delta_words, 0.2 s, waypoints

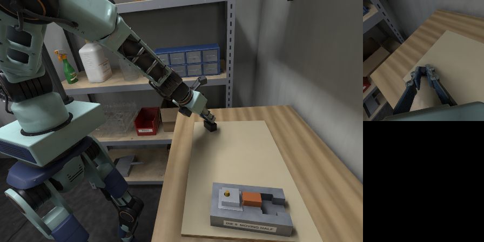R 71 390 677, 47 75 47, 71 0 -70, 17. Camera 459, -5 50 86, 99 10 0

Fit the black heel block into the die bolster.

R right 0 close 16
